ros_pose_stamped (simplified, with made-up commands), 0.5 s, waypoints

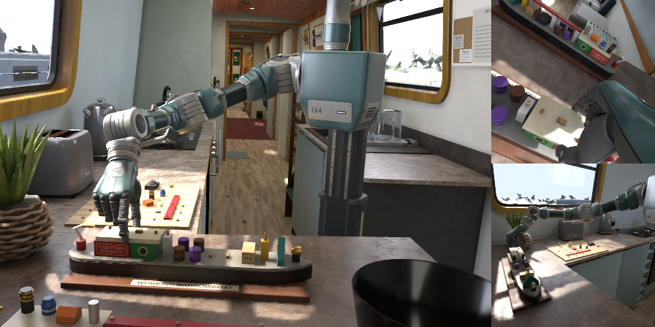R 731 -102 96, -5 14 -99, 85 52 3, 36, tips 15 12 124, 15 81 126, 6 44 65, -10 42 58, -22 41 52. Base. Camera 1281 546 419, -80 -56 -21, -57 82 4
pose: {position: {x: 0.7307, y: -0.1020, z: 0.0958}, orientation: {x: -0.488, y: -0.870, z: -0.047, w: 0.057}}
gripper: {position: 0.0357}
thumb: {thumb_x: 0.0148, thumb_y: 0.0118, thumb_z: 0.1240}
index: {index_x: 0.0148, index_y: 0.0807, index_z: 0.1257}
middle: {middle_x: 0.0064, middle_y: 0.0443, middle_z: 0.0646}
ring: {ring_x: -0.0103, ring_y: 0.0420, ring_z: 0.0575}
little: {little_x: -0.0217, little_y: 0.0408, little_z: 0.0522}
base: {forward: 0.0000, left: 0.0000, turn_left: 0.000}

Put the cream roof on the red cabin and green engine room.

pose: {position: {x: 0.7305, y: -0.1023, z: 0.0957}, orientation: {x: -0.488, y: -0.870, z: -0.046, w: 0.057}}
gripper: {position: 0.0421}
thumb: {thumb_x: 0.0148, thumb_y: 0.0080, thumb_z: 0.1240}
index: {index_x: 0.0150, index_y: 0.0855, index_z: 0.1260}
middle: {middle_x: 0.0064, middle_y: 0.0443, middle_z: 0.0645}
ring: {ring_x: -0.0104, ring_y: 0.0422, ring_z: 0.0572}
little: {little_x: -0.0213, little_y: 0.0408, little_z: 0.0522}
base: {forward: 0.0004, left: -0.0001, turn_left: 0.001}
